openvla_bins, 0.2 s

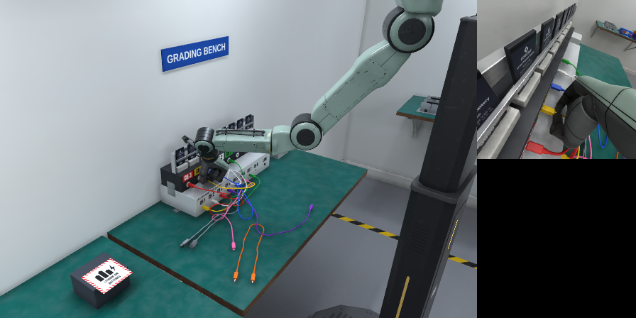R -128 96 1520, -34 83 44, 63 -15 76, 0, tips 21 47 128, 25 64 130, 9 53 76, -13 51 67. Base. Camera 860, 2 -90 -45

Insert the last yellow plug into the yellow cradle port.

128 127 129 128 128 128 0 128 128 128 128 128 128 128 128 128 128 128 128 128 128 128
